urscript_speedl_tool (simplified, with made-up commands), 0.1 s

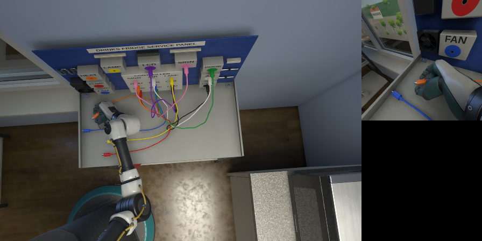R -371 1256 243, -66 73 -19, -28 -1 96, 13, tips 16 27 125, 15 67 125, 7 43 74, -10 40 66, -22 39 60. Base. Camera 1270, 0 98 18, 100 0 0

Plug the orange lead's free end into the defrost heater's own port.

speedl(in_tool([-0.004, -0.015, 0.000, 0.24, -0.01, -0.25]), a=5)
rq_move(212)
set_thumb([0.000, 0.000, 0.000])
set_index([0.000, 0.000, 0.000])
set_middle([0.000, 0.000, 0.000])
set_ring([0.000, 0.000, 0.000])
set_little([0.000, 0.000, 0.000])
set_base([0.000, 0.000, 0.00])
